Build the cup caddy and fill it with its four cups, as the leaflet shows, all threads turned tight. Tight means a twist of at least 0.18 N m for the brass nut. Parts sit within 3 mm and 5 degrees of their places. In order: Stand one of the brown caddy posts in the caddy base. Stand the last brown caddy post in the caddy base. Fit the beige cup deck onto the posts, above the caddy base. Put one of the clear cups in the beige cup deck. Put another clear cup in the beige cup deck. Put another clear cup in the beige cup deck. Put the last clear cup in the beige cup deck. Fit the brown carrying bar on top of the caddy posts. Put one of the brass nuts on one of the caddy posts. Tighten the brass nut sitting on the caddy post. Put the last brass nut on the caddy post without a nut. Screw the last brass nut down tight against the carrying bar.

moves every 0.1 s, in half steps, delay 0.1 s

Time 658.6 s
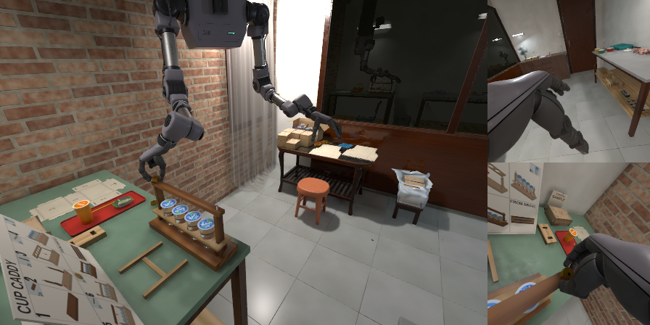C524 R413589434498600502401498483030t514525624i522568625m505571625r488543556l472540550e420524515 L593579504500587451411523540096t515512623i526395624m505394625r484394622l460398603e524524602

R502500501501388498500i500501500m500499500r500498504l500499504
R502500501501390498500t501499500r500497506l500499504
R501500503501390498500i500501500r500498506l500499505
R501498503499390497500i500501500r500499505l500499505
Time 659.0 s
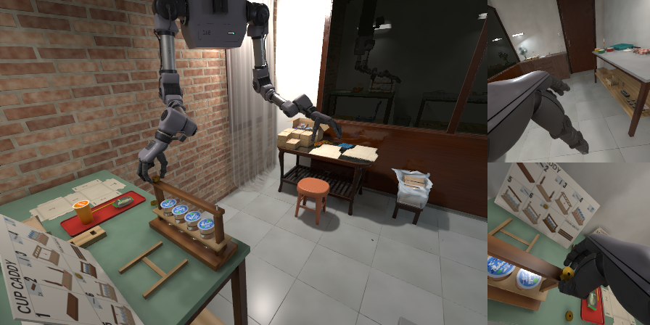C524 R414590434497600502442500419031t515524624i522569625m505570625r489540562l473539555e407526531 L593579504500587451411523540096t515512623i526395624m505394625r484394622l460398603e524524602

R501498503501392496500r500500504
R501498503502392497500l500499503
R500498500502390497500
R497498501502392497500
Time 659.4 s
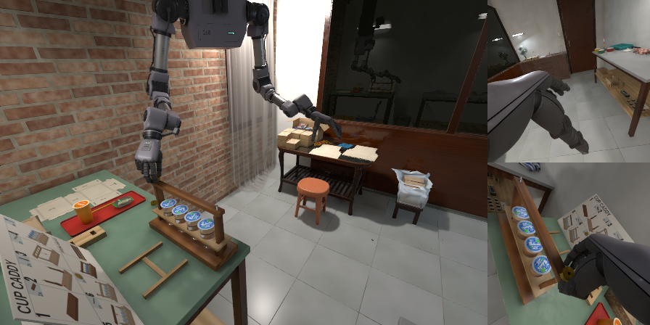C524 R414589435497600502506502400031t515524624i523570625m505570625r489540566l473537559e393523535 L593579504500587451411523540096t515512623i526395624m505394625r484394622l460398603e524524602

R497498501502394497500
R499500502502390497500
R500498500503390495500
R498496499505392496500
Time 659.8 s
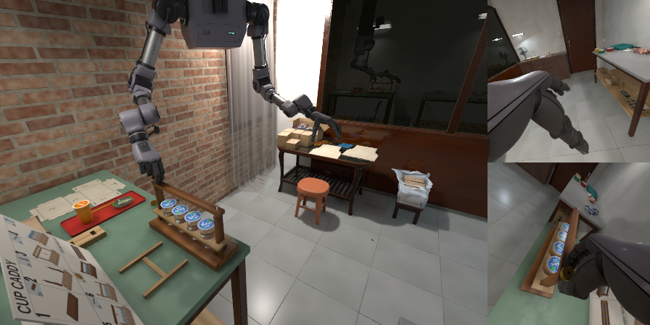C524 R413590435496600501573503432031t515524624i523570625m505570625r489540566l473537560e377516526 L592579504500587451411523540096t515512623i526395624m505394625r484394622l460398603e524524602

R498496499505390496500
R498496499505390496500
R498498499505392496500
R499496497505404496500
